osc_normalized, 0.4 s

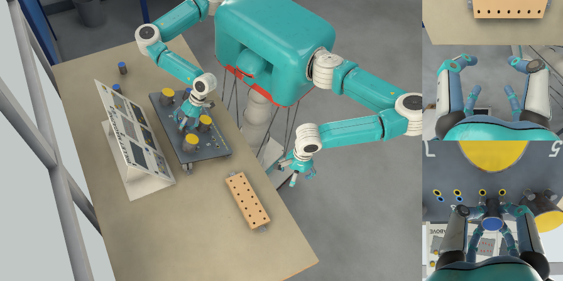R 428 -58 141, 45 -14 -88, 82 46 34, 29, tips 0 -21 122, 20 0 122, 0 22 123, -22 0 122. L 324 402 215, 0 1 -100, 43 -90 -1, 70, tips 0 42 123, 42 0 123, 0 -42 123, -42 0 123. Base. Camera 926 605 1303, -38 -38 -84, -71 70 0

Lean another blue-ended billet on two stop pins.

[-0.014, 0.005, -0.013, 0.000, 0.000, 0.000, 0.49, 0.000, -0.190, 0.107, 0.228, 0.000, 0.152, 0.006, 0.252, 0.177, -0.247, -0.006, 0.170, 0.000, 0.000, 0.000, 0.000, 0.000, 0.000, -0.11, 0.000, 0.000, 0.000, 0.000, 0.000, 0.000, 0.000, 0.000, 0.000, 0.000, 0.000, 0.000, 0.000, 0.000, 0.000]
